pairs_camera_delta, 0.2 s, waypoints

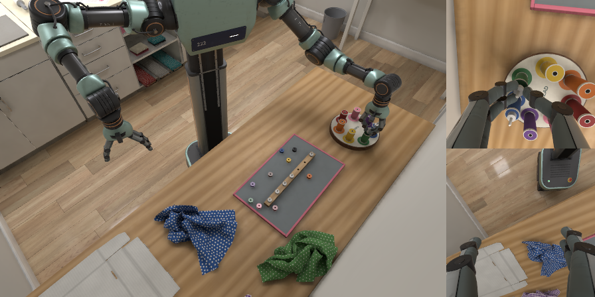R -332 10 993, 3 60 80, 93 -31 19, 126, tips 0 -75 146, 12 74 147, -12 74 147. L 637 -84 1239, 9 65 75, -77 -43 47, 6, tips 0 11 146, 12 -12 146, -12 -11 146. Base. Camera 1056, -3 -61 -80

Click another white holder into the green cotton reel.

R: position x=+0 y=+0 z=+0 | L: position x=+0 y=+8 z=+10 rotation rx=+0.1 ry=-0.1 rz=+0.1 grip=-6 thumb thumb_x=+0 thumb_y=-26 thumb_z=-16 index index_x=+0 index_y=+23 index_z=-12 middle middle_x=+0 middle_y=+19 middle_z=-9 | base forward=+0 left=+0 turn_left=+0.0
